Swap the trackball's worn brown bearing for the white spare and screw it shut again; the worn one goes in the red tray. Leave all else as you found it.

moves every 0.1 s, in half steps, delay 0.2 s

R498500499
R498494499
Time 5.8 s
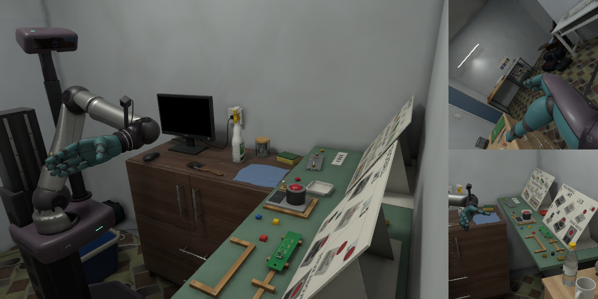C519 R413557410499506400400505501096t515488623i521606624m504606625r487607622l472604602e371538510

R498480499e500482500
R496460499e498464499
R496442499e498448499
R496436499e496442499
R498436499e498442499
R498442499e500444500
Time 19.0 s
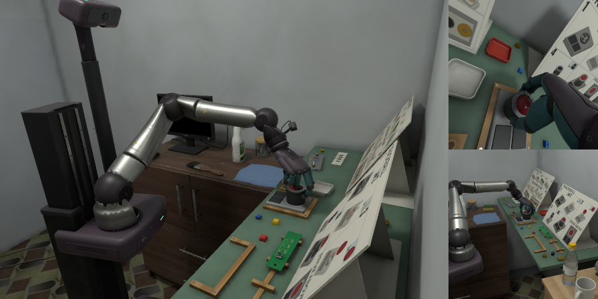C519 R552609457499600501573501431050t516513625i524577625m506578625r491540559l479540553e452546512

R496498499501370498500i499491499r499501499l500501499
R497496497501366498500i499490499e530462348
R497496497501362496500t499526495i499489498m500488497r500502499
R499496496501358496500t499528495i498488498m500487497
R499496496503356499500t499529494e591540419
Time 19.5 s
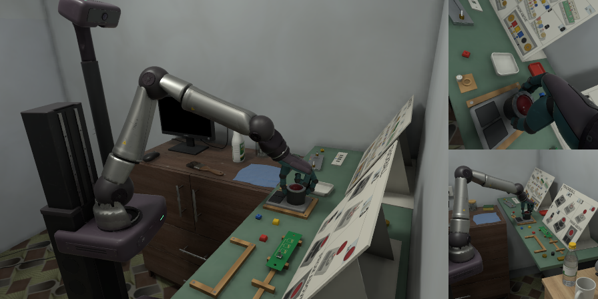C519 R552609457498600499599502516050t515512624i525577625m506578625r490541557l478541551e449524477

R499496496503356499500i498488498m500487497
R500496494502356501500
R500496494502370501500e597576450
R500498494502392501500
R500498494502426501500
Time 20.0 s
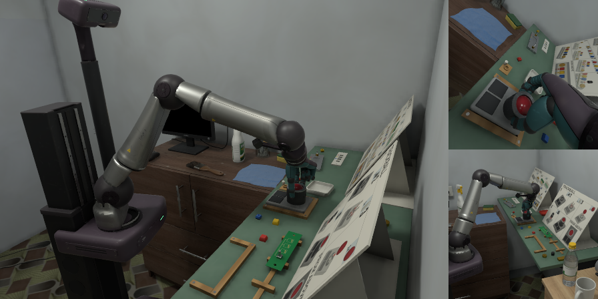C519 R552608457500600499541501591050t516512624i524576625m506578625r490543556l478541551e465530461

R501498496502458501500
R501498496
Rt497527495
hold
hold
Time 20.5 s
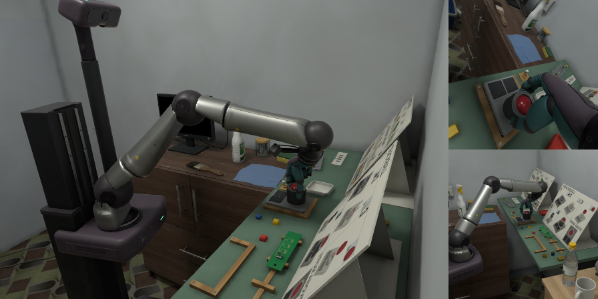C519 R551608457500600500491500600050t516513624i524577625m506578625r490543556l478541551e476540455

Rt497519497i499491499m500491498
Rt499506500i500497500m500497500
R501498498498502499500t500499500i500501500m500501500
R501498498498508499500t500497500i500503500m500503500
R499498497500528500500t499495500i499506500m500505500
R499498497500554500500t498493500i499510500m500508500r500499502l500499504
R497498497500586500500t498496500i499508500m500506500r500498506l500499503e440446528
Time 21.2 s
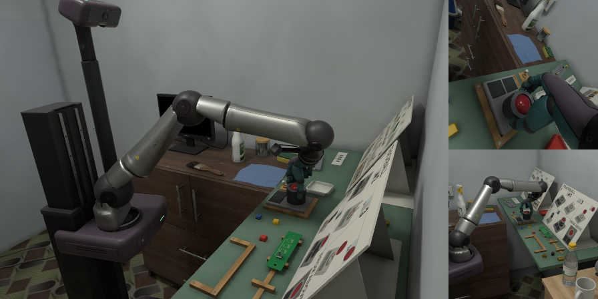C519 R552608457500600500492500600056t517510624i525580626m507581626r490543556l478541551e476540456

R496498499500612500500t499499500i499503500r500499504l501498506
R496498499501630498500r500497504l501499504
R494496498501636498500t500501500r500498503l500500503e402438560
R495498496501638498500r500499503l500500502
R495498496501638498500
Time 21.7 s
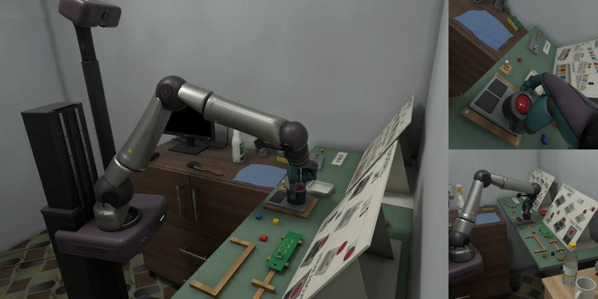C519 R552608457500600500555501583068t515505625i523588626m507588626r490540562l479539557e464530461

R497498497499636497500r500500502e430484595
R497498497499632497500r500500502
R498498499499628497500r500501501e471542655
R500496500499626497500r500501501l500500501
R500494500499628497500
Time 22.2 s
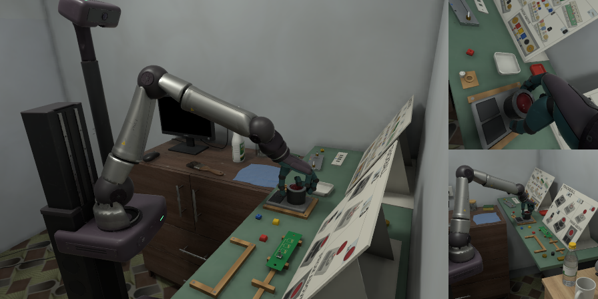C519 R551609456499600500600501504067t515506625i523588626m507588626r490539566l478539559e448523477

R500490500497632497500e529656683
R499490502496636499500e548674651
R499492502496638499500e568672603
R497496501497638501500m500499500e586652550
R496500499497638501500
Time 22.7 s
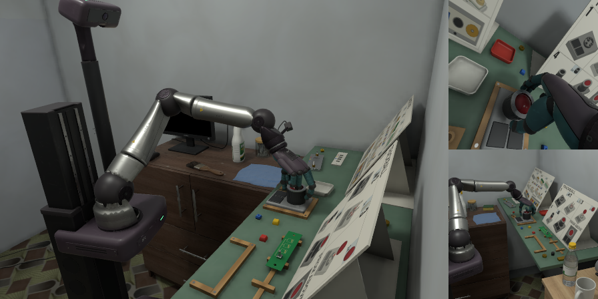C519 R552608456500600501565501424067t515506625i523588626m507588626r490540566l478539560e451545511

R496500499497626501500
R496502501497606501500
R496500499499574504500
hold
R496500499501518503500
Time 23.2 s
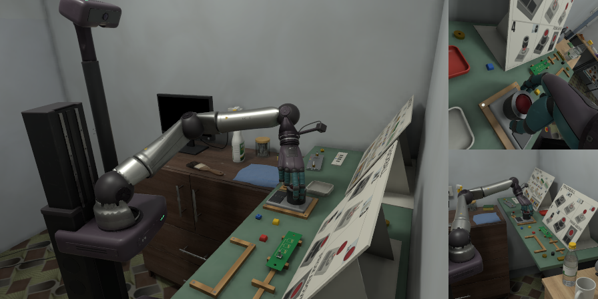C519 R552608456502600500485500401067t515506625i523588626m507587626r490540566l478539560e468568514

hold
hold
hold
Rt500506500i500494500m500493500
Rt500511500i500489500m500488500
Rt500511500i500489500m500489500
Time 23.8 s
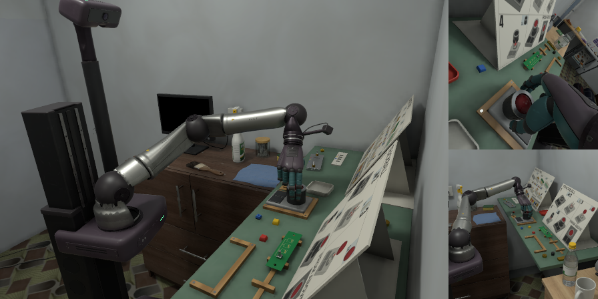C519 R551608456500600500472500404066t515506625i523588626m507587626r490540566l478539560e473570510

Rt500503500i500496500m500499500
Rt500507499m500496498r500500499l501500499
Rt501521497i499491499m499489497r500500497l501500497
Rt502533493i499484497m499483495
Rt502534492i499483497m499482495r500500497l501500497
R496498499500494500500t503535491i498481496m500480494r500500497
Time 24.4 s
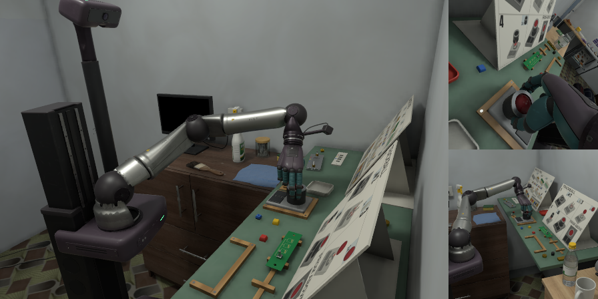C519 R551608456500600500472500404052t515513624i524580626m506579625r490540565l479539559e473570510

R496498499500472500500r500500497l500500498
R498498499500444500500m500481495r500500497l500500498e454482535
R498496499500410500500t502533492i498483497m500482495r500500497l500500498
R498496499498384499500t501531492i498484497m500483495l500501498
R498496499498368499500t501529494i499485498m500484496r500501498l500501498e403406520
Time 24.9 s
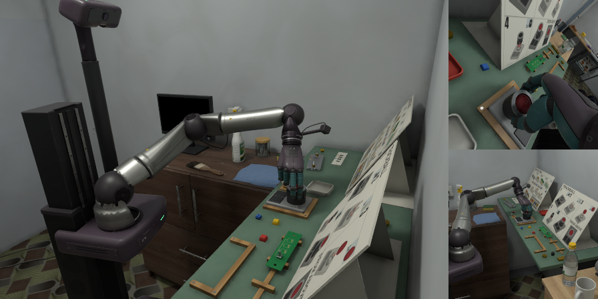C519 R551608456500600500484500401050t516514625i524579625m506578625r490540560l479539555e470568513

R496498499498362499500t501527494i499486497m500485496l500501498
R496498499499362497500t501525495i499487498r499501498
R496498499499362497500m500486497r499501499l500501499
R496500501499366497500t501524496
R496500501499370497500r500502499e475366312
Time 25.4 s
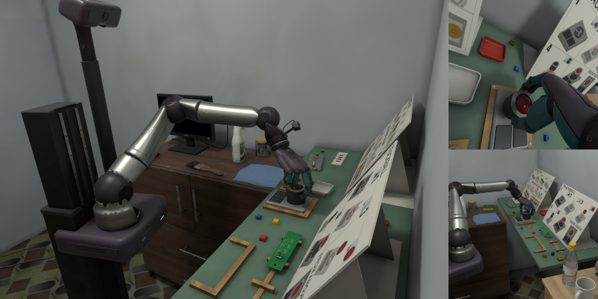C519 R552608456499600501565501424050t515513625i524579625m506578625r490541557l479541552e453549514

R496498501501372498500t500525495
R496496501501372498500t500527494i498486498m500485496e513442336
R496496501501370498500t501529494i498485498m500484496
R496496501501366496500t501530493i498484497
R496496501503362497500e576524412
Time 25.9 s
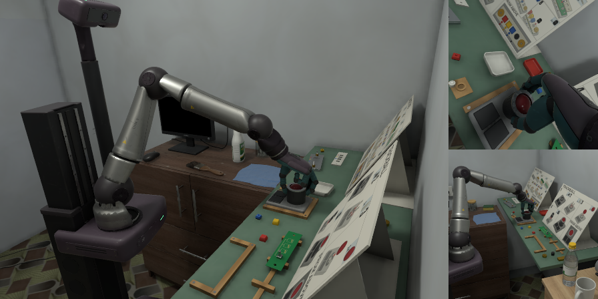C519 R552608456499600500600501504050t516514624i524579625m506578625r490543556l478542551e448524480

R496496499503360499500
R496496499503358499500
R497496497502360501500
R497496497504374501500t500529494i499486498m501485496e594576452
R497496495504396501500
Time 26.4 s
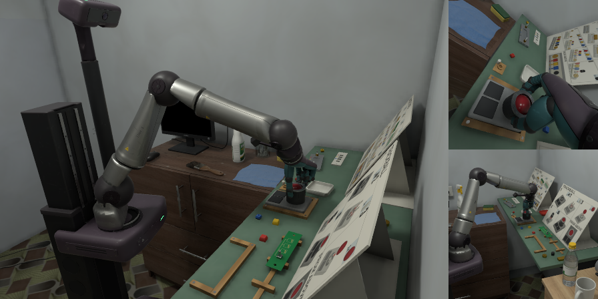C519 R551608457500600498555501583050t516513624i523578625m506578625r490543556l478542551e461528462

R497496497502430501500t500528494i499487498m500486496
hold
Rt500526495m500486497
R497498497
Rt501526495i498488498
